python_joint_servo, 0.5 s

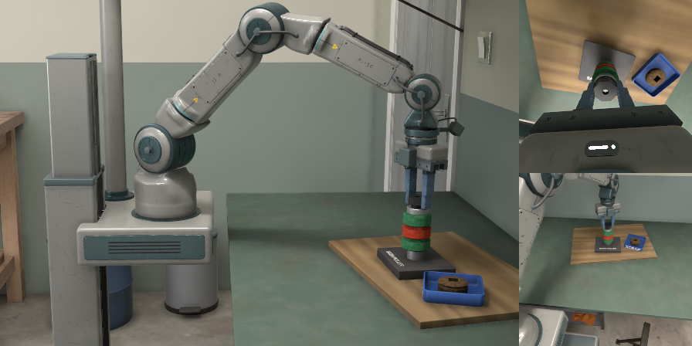R joints 32 38 11 79 -8 63 -47, 601 -253 159, 0 0 -100, 45 -89 0, 38. Torso joints 480. Base. Camera 193 -1747 549, 5 98 -22, 100 -5 0
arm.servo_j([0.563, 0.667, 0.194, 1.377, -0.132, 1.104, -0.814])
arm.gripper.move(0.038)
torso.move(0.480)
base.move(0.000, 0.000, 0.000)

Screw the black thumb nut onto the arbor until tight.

arm.servo_j([0.434, 0.655, -0.010, 1.386, 0.007, 1.095, 0.107])
arm.gripper.move(0.000)
